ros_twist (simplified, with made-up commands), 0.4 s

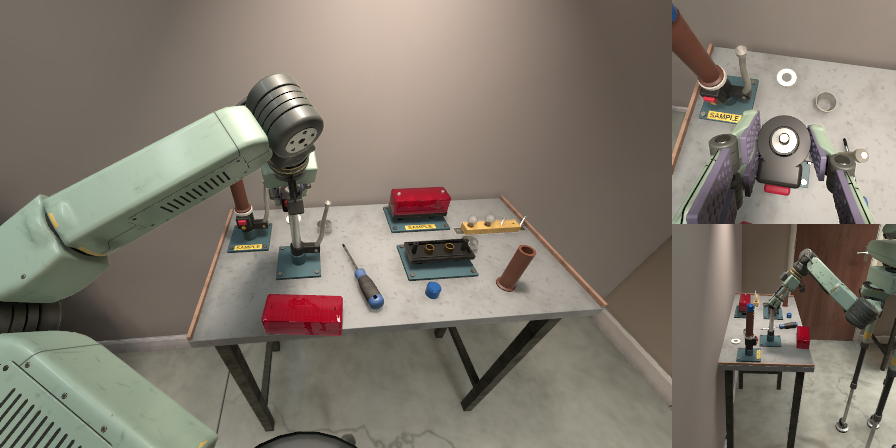R 713 -58 1036, 60 -2 -80, -4 -100 0, 40. Base. Camera 238 -23 1344, 74 -20 -65, -27 -96 0

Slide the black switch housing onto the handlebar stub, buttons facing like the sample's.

twist: {linear: {x: 0.001, y: 0.000, z: -0.175}, angular: {x: 0.00, y: 0.00, z: 0.00}}
gripper: {position: 0.036}
cmd_vel: {linear: {x: 0.000, y: 0.000}, angular: {z: 0.000}}
